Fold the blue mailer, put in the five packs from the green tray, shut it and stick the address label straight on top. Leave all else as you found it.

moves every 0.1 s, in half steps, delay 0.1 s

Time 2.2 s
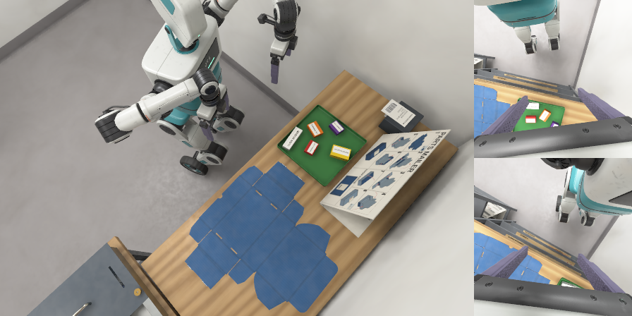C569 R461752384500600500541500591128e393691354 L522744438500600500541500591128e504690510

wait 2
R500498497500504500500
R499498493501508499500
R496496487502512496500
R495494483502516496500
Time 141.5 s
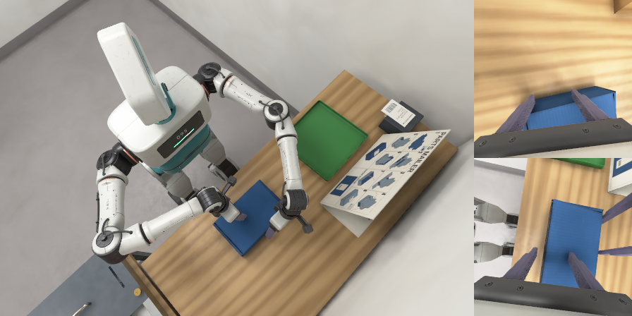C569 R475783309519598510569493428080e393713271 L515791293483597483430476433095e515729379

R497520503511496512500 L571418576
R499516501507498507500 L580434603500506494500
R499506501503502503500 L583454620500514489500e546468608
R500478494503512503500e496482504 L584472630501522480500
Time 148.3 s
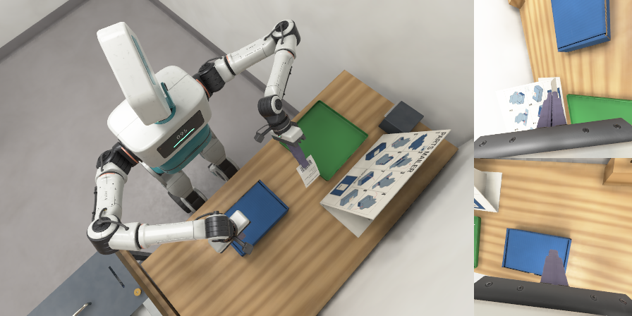C569 R482765282517598502429514431000e395701277 L536757340546574452449567555000e525711447

L379510421486502488500e485448379
L379512421486502488500e473454363
L381516420488500490500e458464350
L385518416488500493500e441476347
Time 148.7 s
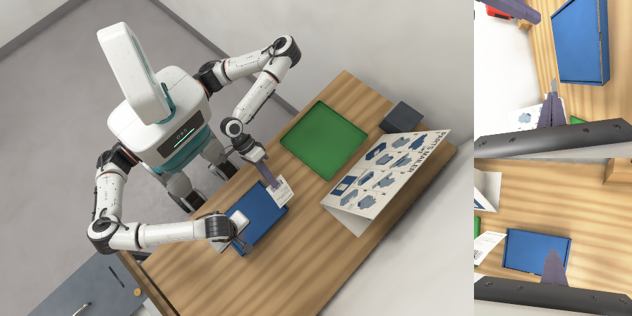C569 R482765282517599502429514431000e395701277 L509759322552565445456576548000e522700419

L390522414489502494500e430490355
L403522423493502496500
L426520438497502497500
L455512460
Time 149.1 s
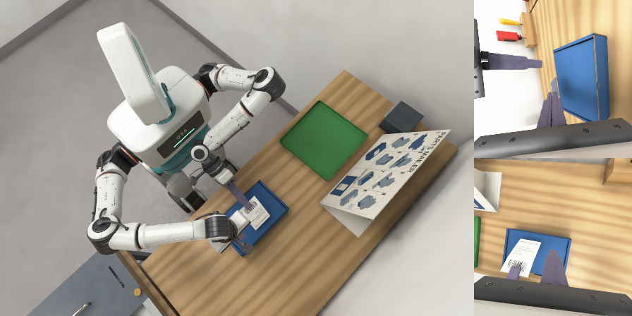C569 R482765282517598502429514431000e395701277 L486764305556559442460581543000e508697388

L481506485
hold
hold
hold
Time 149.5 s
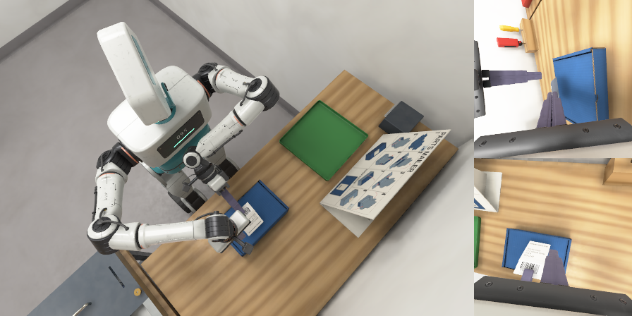C569 R482765282517598502429514431000e395701277 L482765302555559441460581543000e502698381

hold
hold
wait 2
R508510509501500501500 L494522503
R521522519 L486546505
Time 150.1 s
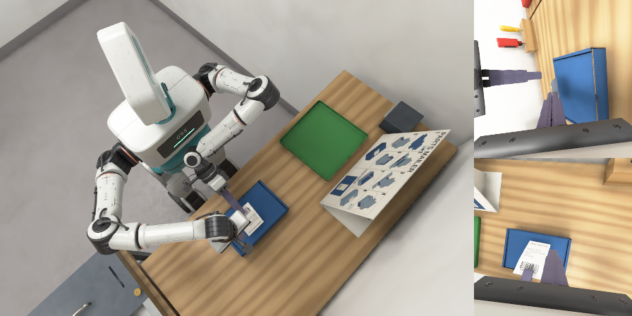C569 R482765282517598502429514431000e395701277 L482766302555559441460581543000e503698381

R530534526503502503500 L484556507
R532542531504502504500 L486556508
R533550532504502504500 L487552509
R530554529503502503500 L490546510
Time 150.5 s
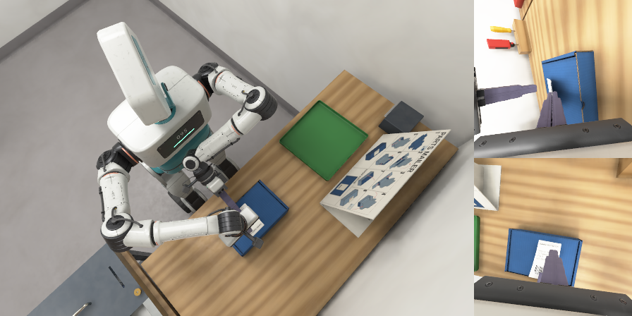C569 R488773289514599505428514432000e402704279 L479778303555559441460581543000e501703375

R523554522503500503500 L494526505
R517548515
R508538509501500499500 L499500501
R504526504 L499500501500500500516
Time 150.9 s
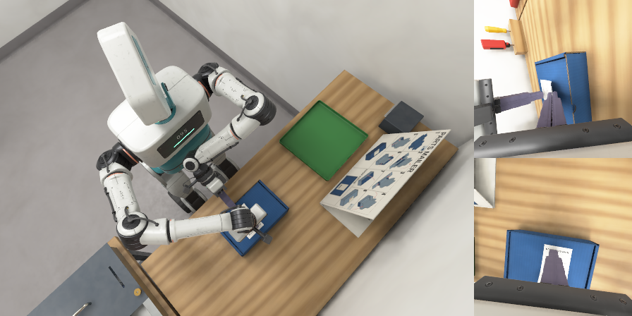C569 R493785293512599507428513432000e410709281 L478782304555559441460581543000e500707372

R501514501
hold
hold
hold
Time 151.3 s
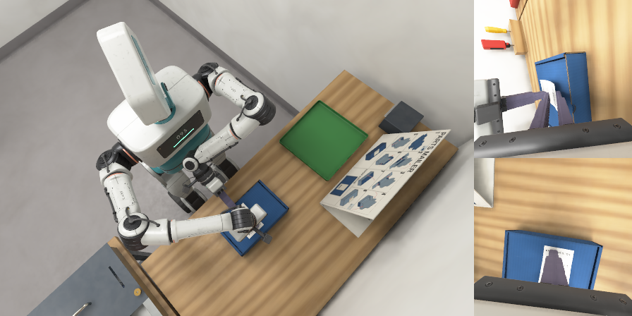C569 R493787293513599507428514432000e410710280 L477782304555559441460581543016e500707372

hold
hold
L496494507
L488486514
L482480519e490480504
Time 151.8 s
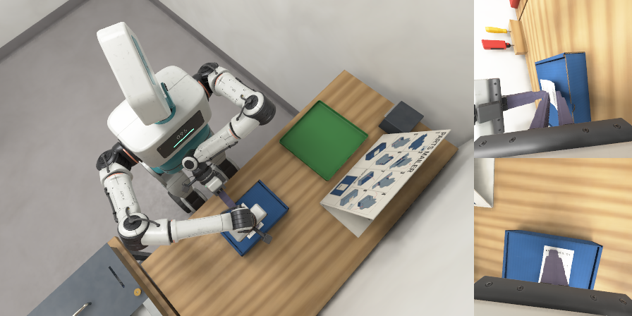C569 R493787293513599507428514432000e411710280 L477782306555559441460581543016e500706372

R500504500 L485476525501500501500
R499496501 L509474541510500510500
R496488507 L541474558521500519500
R479484525 L564472571526500525500
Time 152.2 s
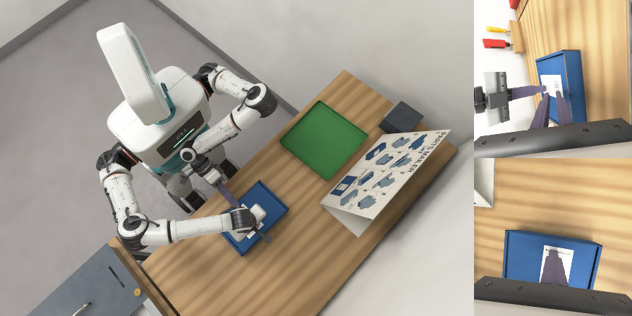C569 R493786294513599507428514432000e410710280 L477776313552565444456576547016e502702377

R462490541 L575470575527500526500
R469508532 L584470569528500524500
R487522512 L591474562526500522500
R497518503 L599478555522498521500
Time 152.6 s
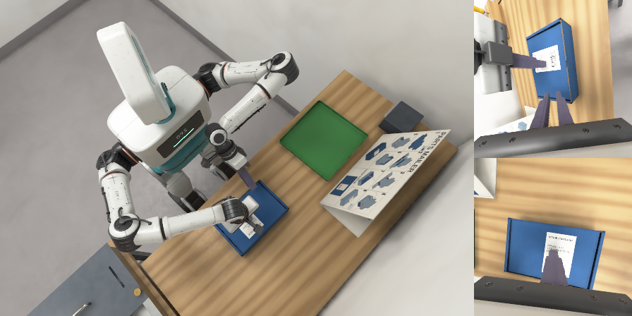C569 R487786300513599506428514432000e406707279 L494769329538583459444556561016e520702405

R499504501501500501500 L596480550519498518500
R499496501 L579484541517500512500e512516563
R494488505 L557490529514500509500
R477484525e487478504 L531494515
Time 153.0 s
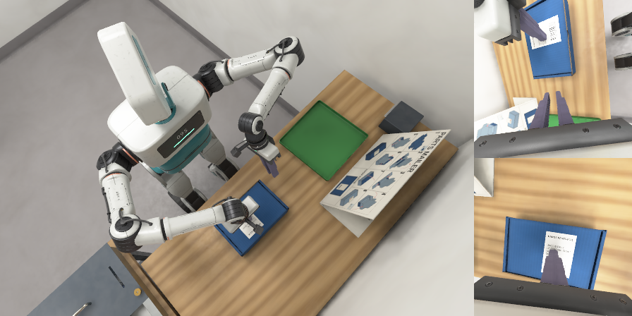C569 R487786300513599507428514433000e406708279 L513765339527592471438540568016e527708425

R462490541
R469508532
R487522512
R497518503
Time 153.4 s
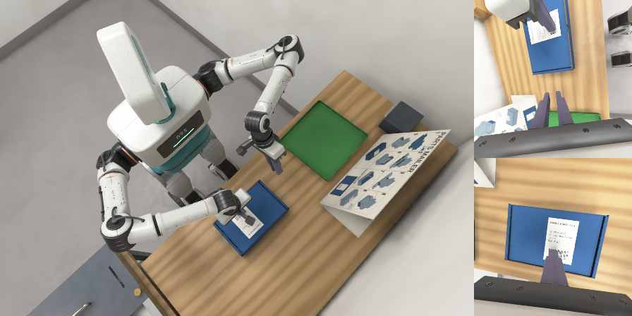C569 R481786307513599507428514433000e402704279 L515765340526593473437538568016e527708428

R497502500 L500500500
R492474494
R482444481497500500500
R462430459494500497500
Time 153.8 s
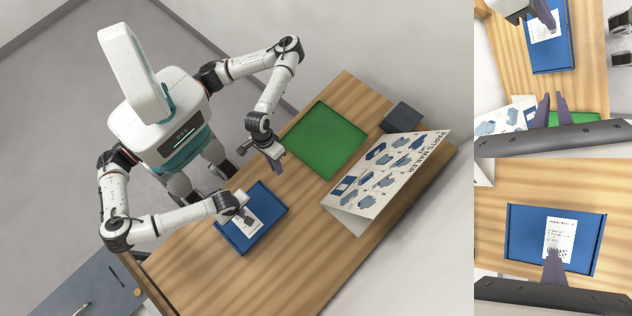C569 R479783306513599507428514433000e401704278 L515765340526593473437538568016e527708427

R441434440493502498530
R429448427492502497500
R422460423492500497500e404492486
R420466421490500498500
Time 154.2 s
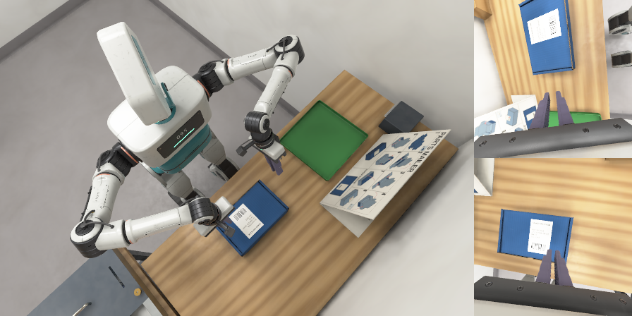C569 R466770292516599501427512432019e385699275 L515765340526593473437538568016e527708427

R426468424490502498500
R438474437490502498500
R453480453
R475490474496500501500
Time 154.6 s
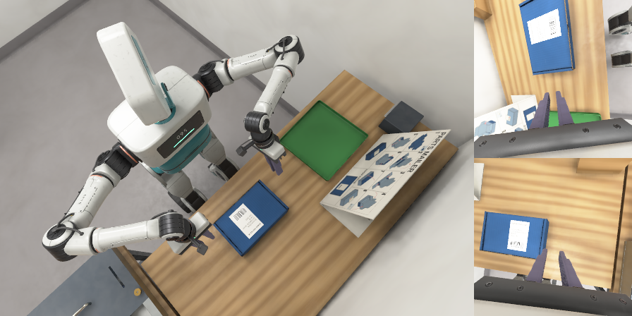C569 R451763277519598494427510432030e365701273 L515765340526593473437538568016e527708427

hold
R500500500
hold
hold
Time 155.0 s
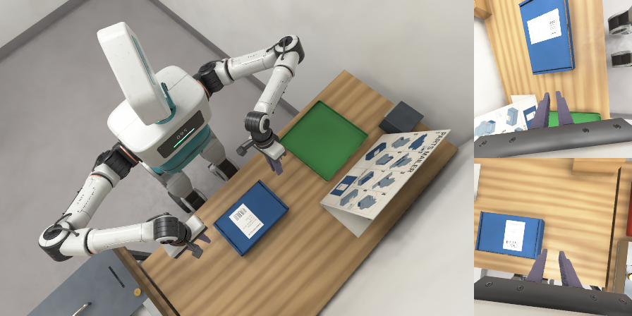C569 R449763275518598493427508432030e362702273 L515765340526593473437538568016e527708427

hold
hold
hold
hold
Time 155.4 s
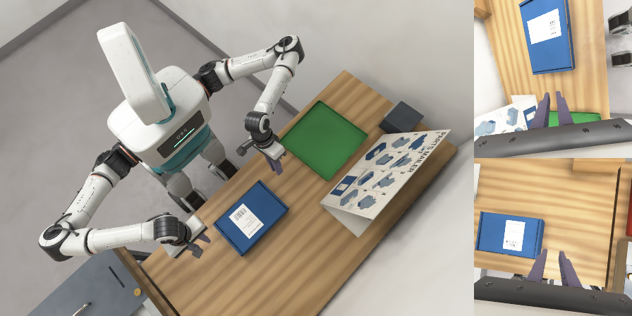C569 R449762275518598493427508432030e362702273 L515765340526593473437538568016e527708427

hold
hold
hold
hold
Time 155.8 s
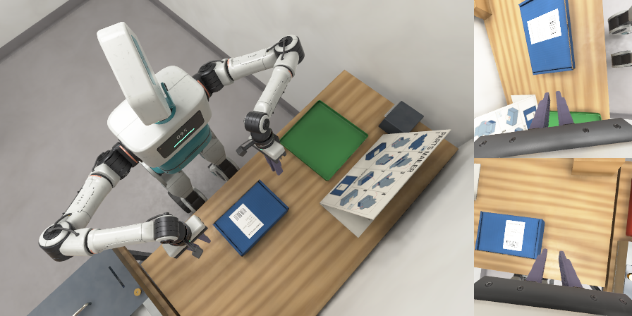C569 R449762275518598493427508432030e362702273 L515765340526593473437538568016e527708427

done
